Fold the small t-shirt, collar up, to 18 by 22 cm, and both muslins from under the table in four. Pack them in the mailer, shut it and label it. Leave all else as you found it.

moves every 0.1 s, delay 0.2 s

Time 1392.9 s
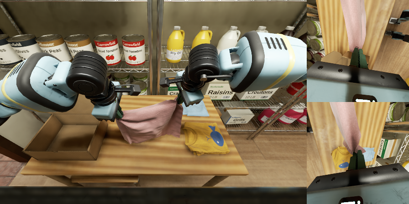C544 R526584338493593536475464590002e604528298 L467584322506596528492529405002e390551298 E500544

R504481479498511505500 L498480503502497499500
R504481479498511505500 L498480503502497498500
R503485482498508504500 L498484502502497499500
R502489487498506502500 L498489501502498499500
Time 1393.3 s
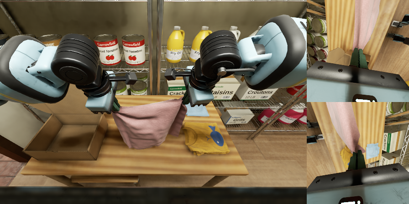C544 R528576329492593535492465593002e608524294 L466576324507594532497532405002e389546297 E500544

R501495493499503501500 L500495501
R500498498
L500500500
hold
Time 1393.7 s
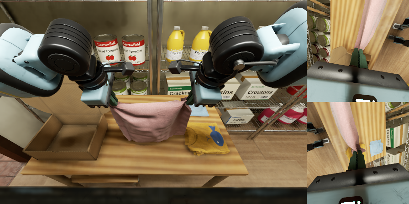C544 R529572324492594534500466594002e609522293 L465572324507594534500535406002e389545297 E500544

hold
hold
hold
hold
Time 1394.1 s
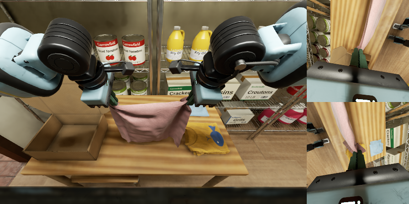C544 R529572324492594534500466594002e609522293 L465572324507594534500534406002e389544297 E500544

hold
hold
hold
hold
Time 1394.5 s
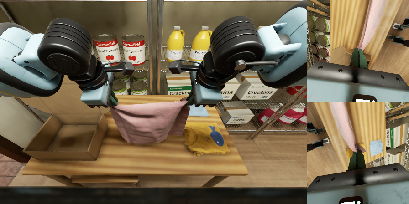C544 R529572324492594534500466594002e609522293 L465572324507594534500534406002e389544297 E500544

hold
hold
hold
hold
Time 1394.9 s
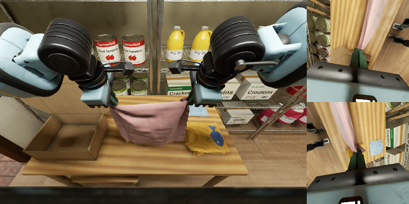C544 R529572324492594534500466594002e609522293 L465572324507594534500534406002e389545297 E500544

hold
hold
hold
hold
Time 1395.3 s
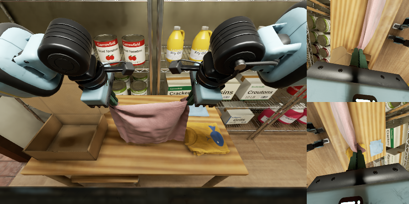C544 R529572324492594534500466594002e609522293 L465572324507594534500534406002e389545297 E500544

hold
hold
hold
hold
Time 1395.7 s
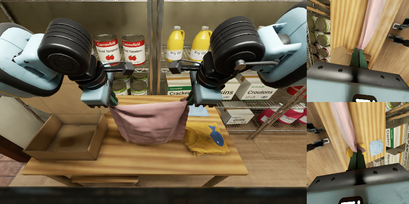C544 R529572324492594534500466594002e609522293 L465572324507594534500534406002e389545297 E500544

hold
hold
hold
hold
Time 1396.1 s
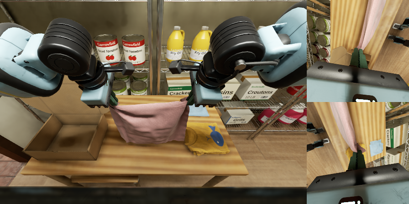C544 R529572324492594534500466594002e609522293 L465572324507594534500534406002e389545297 E500544

hold
hold
hold
hold
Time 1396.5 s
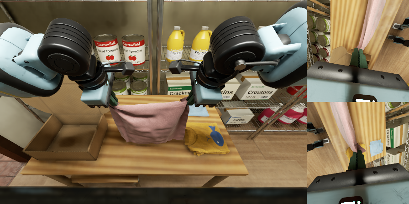C544 R529572324492594534500466594002e609522293 L465572324507594534500534406002e389545297 E500544

R500500502 L500500502500496499500
R500500505 L500500505499492497500
R500499508501500500500 L500499508499488495500
R500499509 L500499510500485494500
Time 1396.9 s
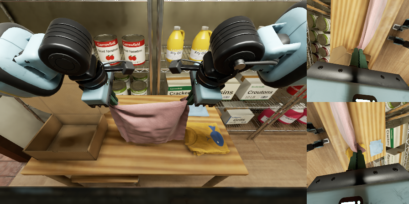C544 R529572325492594534500466594002e609523293 L465572325507594534506534406002e389545297 E500544

R500499510501500499500 L500499510500483494500
R501499510 L500499510500483493500
R501499510501500500500 L500499510500483493500
R501500510 L500500510500483493500
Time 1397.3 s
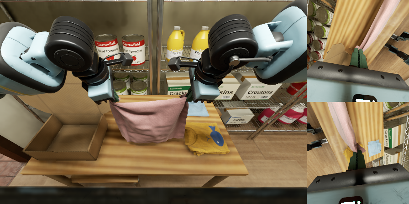C544 R529571329493593535499465594002e608523293 L465571329507593536531532410002e390546298 E500544

R501500510501501500500 L501499510500483493500
R500499510 L500499510499483493500
R500499510501500500500 L500499510499483494500
R501499510502500500500 L500499511500483494500
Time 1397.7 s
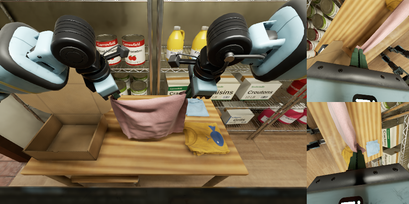C544 R529571333493593536500464593002e608523294 L465571333508593537556527421002e390547298 E500544

R501499511 L500499511500483493500e501499501
R501499511501500500500e497497501 L500500510500483493500
R500500510 L499500510500483493500
R500499510501500499500 L499499510500483493500
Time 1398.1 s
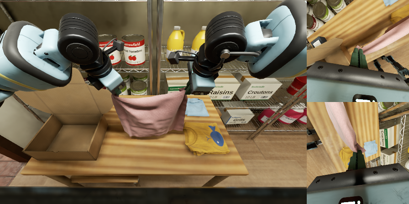C544 R530571338493592538500462593002e607523294 L465571338507592538576520438002e391547299 E500544

R501500510 L500499510500483493500
R501500510501500500500 L500500510500484494500
R501500511 L500500511500484494500
R500499511502500500500 L500500511499483493500
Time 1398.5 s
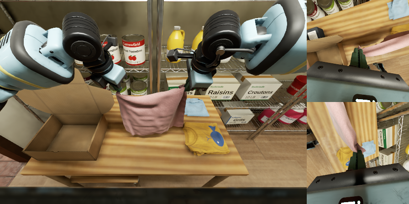C544 R530571342494592539500461592002e606523295 L465570342506591540591512460002e393548300 E500544

R500499511 L500500510499483493500
R501500510 L499500510500483493500
R501500510501500500500 L500500510500483493500
R501500510 L500500511500484492500
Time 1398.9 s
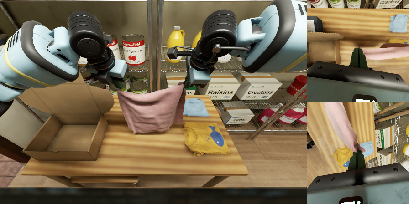C544 R530571347494591540500460592002e605524296 L465570347505591541599502484002e395549301 E500544

R501500511 L500500511500484492500
R501500511501501500500 L499500511500483492500e502500500
R500500510 L500500510500484492500
R500500510501500499500 L500499510500484492500
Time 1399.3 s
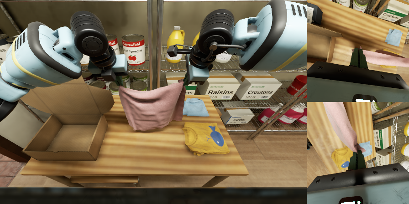C544 R531571351494591541500459591002e604525297 L464571351506591542599490509002e396550301 E500544

R501502510501500499500 L500501510500483492500
R501500511 L500500511500483492500
R501499511501500500500 L500501511500484493500
R501500511501500500500 L500501511500484493500
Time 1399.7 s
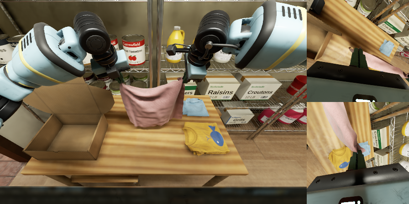C544 R531571356495590542500457591002e602525298 L464571356506590543592478532002e397552302 E500544

R501500511501500500500 L500500510500484492500
R501501511501500500500 L500500511500483492500
R500501510501500500500 L500500511501483492500
R501501510501500500500 L500501511500484492500
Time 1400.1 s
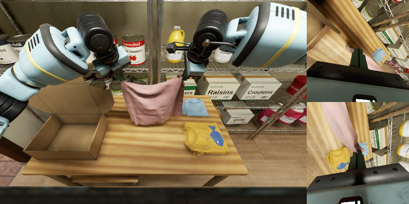C544 R531571361495590544500456590002e601526299 L464571361505590544578469554002e400553303 E500544

R501500511501500500500 L499501511500484492500
R501501511501500500500 L499501511500484492500e504500502
R500501511501500500500 L500501510500484492500
R501501511 L500500511500483492500
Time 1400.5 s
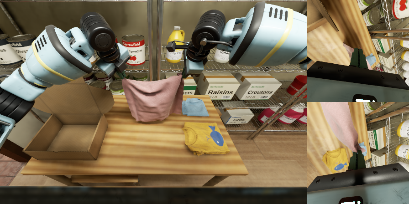C544 R531571365495589545500455589002e600527300 L464571365505589545559461571002e402555304 E500544

R501500511501500500500 L500501511500483492500
R501501510502500499500 L500501510500484493500
R501501509 L500501508501487494500
R500500506 L499500506501491496500
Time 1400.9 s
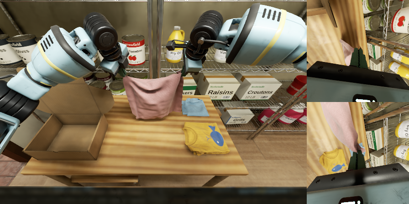C544 R532572370495589546499454589002e598527301 L464572370504589546535455582002e405556305 E500544

R500500503 L499500504500495498500
hold
hold
hold
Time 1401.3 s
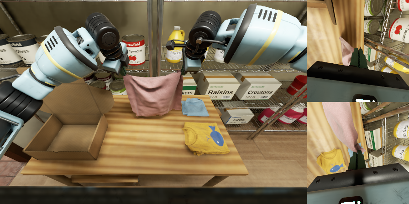C544 R532572372496588547499453588002e597528302 L464572372503588547525454585002e406556306 E500544

hold
hold
hold
hold
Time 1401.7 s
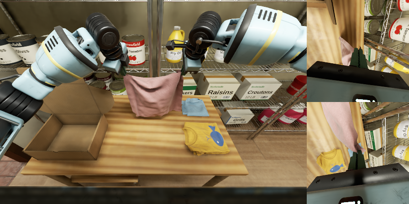C544 R532572372496588547499453588002e597528302 L464572372503588547526454585002e406556306 E500544

hold
hold
hold
hold
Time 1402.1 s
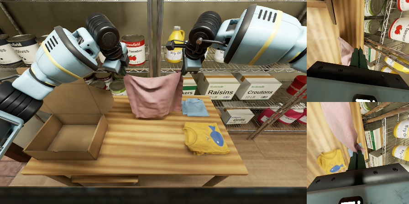C544 R532572372496588547499453588002e597528302 L464572372503588547526454585002e406556306 E500544

hold
hold
hold
hold
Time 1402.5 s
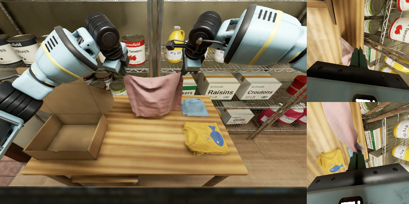C544 R532572372496588547499453588002e597528302 L464572372503588547526454585002e406556306 E500544

hold
hold
hold
hold
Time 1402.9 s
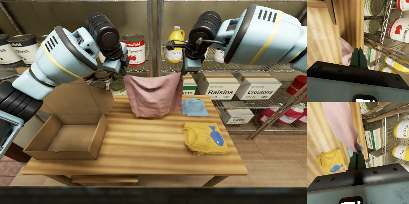C544 R532572372496588547499453588002e597528302 L464572372503588547526454585002e406556306 E500544

hold
R501504499501501500500 L499504499501500500500
R502508498502501499500 L499508498502499501500
R504513496504502498500 L498513496504499502500
R504515494504502497500 L497515494505498503500
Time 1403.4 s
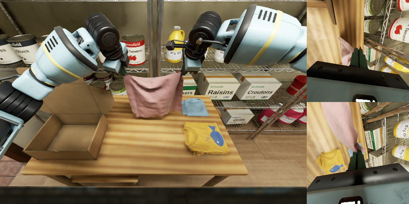C544 R532573371496588547500452588002e598528302 L464573371503588548526453585002e405557305 E500544

R503516491503502497500 L497517491503498503500
R502515489501501497500e503501499 L498516489501499502500
R501515487500501498500e503500499 L499514487500499502500e494505496
R500514485499501498500 L499514485498499502500
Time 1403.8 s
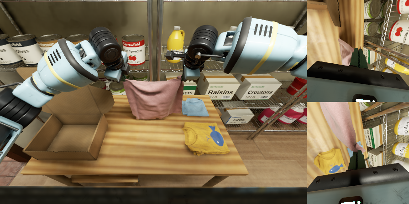C544 R533579368501586552500448586002e600530301 L463579368498585552526450583002e402562303 E500544

R500512484498501499500 L500512483498499501500
R500512483498501499500 L501512482498499501500
R500510482497500499500 L500510482497499501500
R500508481495500500500 L500508482495500500500
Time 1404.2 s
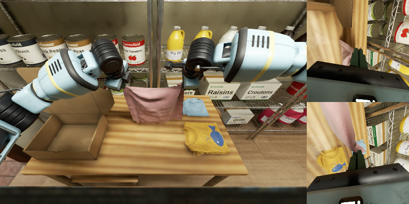C544 R534585362504586550500450586002e601531301 L463585362496586551526452584002e400564302 E500544

R500507480494500500500 L500506481495500500500
R499506479494500500500 L500506479495500500500
R499505479495500500500 L500506479494500500500e495500497
R500505479495500501500 L500505479494501499500e493494498
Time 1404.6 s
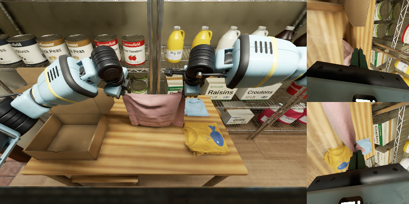C544 R534589354504589544500456590002e602531300 L463588354495589545526457587002e399567301 E500544

R500506479494500501500 L500504479494500499500e492491498
R501506479494500500500 L499506478494500500500e493495498
R500504480495500500500 L500505479495500500500e494494498
R500506480495500501500 L500507480494500500500e493492498
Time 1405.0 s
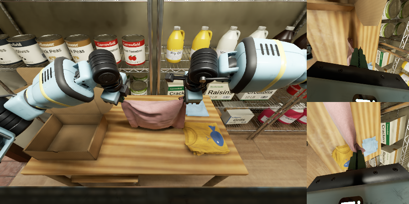C544 R534591345503593537500463593002e604532299 L463591345496593538525465590002e396564300 E500544

R500507481495499501500 L499507481494500499500e494495498
R500508482495499500500 L500507482495500499500
R500509482495500500500 L500508482495500500500
R500508483495500501500 L500508483496500500500
